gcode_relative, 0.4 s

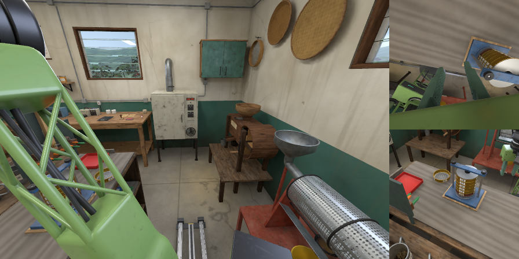R 740 61 307, 0 0 -100, 80 -60 0, 42. Base. Head -68 22. Camera -25 107 698, 34 -86 -38, -93 -37 0

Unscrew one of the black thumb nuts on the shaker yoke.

M100 (base) 22.0 -45.4 -5.7
